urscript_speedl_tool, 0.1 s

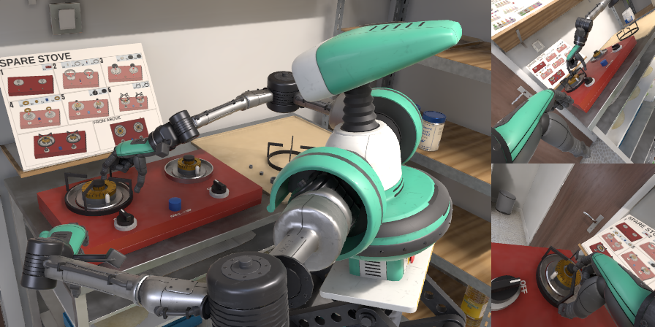R -279 610 1096, -29 96 2, -95 -29 12, 48, tips 15 4 125, 15 91 126, 6 43 70, -10 41 60, -21 39 55. L -284 609 762, -6 92 39, 13 39 -91, 90, tips 15 6 125, 21 -99 126, 4 -99 125, -12 -100 122, -28 -99 104. Base. Camera 729, 2 44 90, 100 -5 0

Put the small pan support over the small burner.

speedl(in_tool([0.002, 0.019, -0.053, 0.00, 0.00, 0.00]), a=5) # right
rq_move(124) # right
set_thumb([0.000, 0.000, 0.000]) # right
set_index([0.000, 0.000, 0.000]) # right
set_middle([0.000, 0.000, 0.000]) # right
set_ring([0.000, 0.000, 0.000]) # right
set_little([-0.005, 0.000, 0.011]) # right
speedl(in_tool([0.000, 0.000, 0.000, 0.00, 0.00, 0.00]), a=5) # left
rq_move(16) # left
set_thumb([0.000, 0.000, 0.000]) # left
set_index([0.000, 0.000, 0.000]) # left
set_middle([0.000, 0.000, 0.000]) # left
set_ring([0.000, 0.000, 0.000]) # left
set_little([0.000, 0.000, 0.000]) # left
set_base([0.000, 0.000, 0.00])
